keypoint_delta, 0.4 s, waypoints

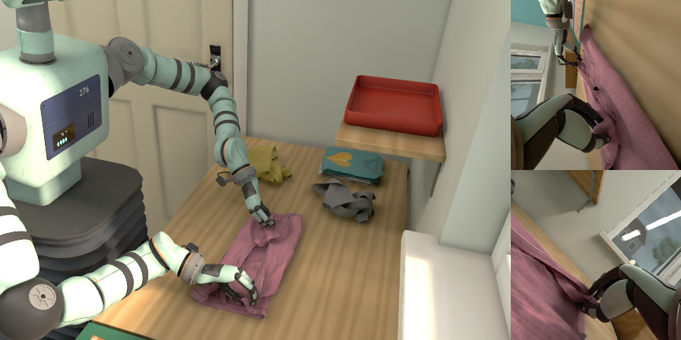R -1 690 620, 58 79 -19, 76 -61 -24, 15, tips 13 25 104, 18 53 105, 4 53 105. L 53 686 884, 63 78 2, -4 0 100, 16, tips 13 -25 104, 18 -54 105, 3 -53 105. Base. Camera 723, 1 52 86, 100 -2 0

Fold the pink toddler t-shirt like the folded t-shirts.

R489487503483511506495508502t500495500i500504500m500504500 L493489507471520508471520492t500505500i500496500m500495500 B500500500
